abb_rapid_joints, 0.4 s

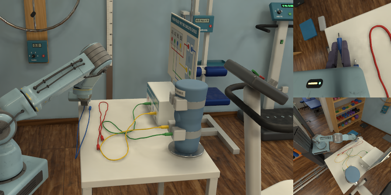R joints 40 64 51 102 -148 22 -91, 717 -16 17, 71 24 -66, 31 -95 -1, 11. Torso joints 527. Base. Camera -817 -719 673, 91 23 -35, 26 -96 4
MoveAbsJ [39.6,63.6,51.2,101.5,-148.2,21.6,-90.8], vmax, fine, tool0;
g_MoveTo 10.7;
Set_torso [527.3];
Set_base [0.0,0.0,0.0];

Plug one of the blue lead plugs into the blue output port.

MoveAbsJ [34.6,51.9,43.0,103.2,-130.2,21.7,-89.3], vmax, fine, tool0;
g_MoveTo 0.0;
Set_base [0.0,-0.1,0.0];
